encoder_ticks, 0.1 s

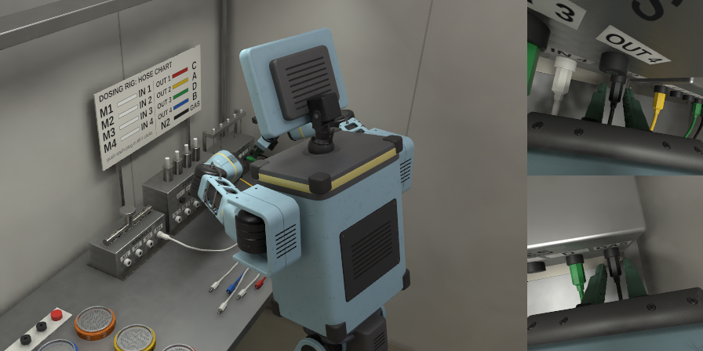R joints 97 39 -105 50 87 -41 -4, 706 -427 68, 53 -5 -85, 28 -93 23, 26. L joints 96 -14 -112 49 -119 46 -73, 619 -144 57, 58 -21 -79, 27 -86 43, 25. Torso joints 488. Base. Camera -767 1067 1218, 59 -62 -51, -70 -71 4
3157,2492,851,2613,3036,1581,2007,26,3143,1889,774,2602,697,2569,1217,25,488,0,0,2048

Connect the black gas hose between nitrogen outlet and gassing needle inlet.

3157,2493,851,2614,3036,1580,2006,30,3143,1887,775,2601,699,2570,1215,30,488,0,0,2048
